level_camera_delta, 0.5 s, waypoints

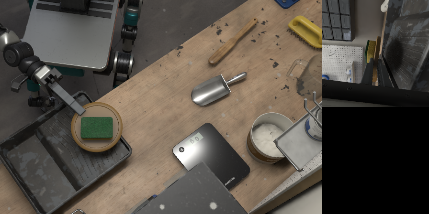R -166 1245 519, 75 11 -66, -3 99 12, 12. Camera 1367, 6 92 40, 100 -7 0

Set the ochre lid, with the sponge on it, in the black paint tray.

R475505450503518502488
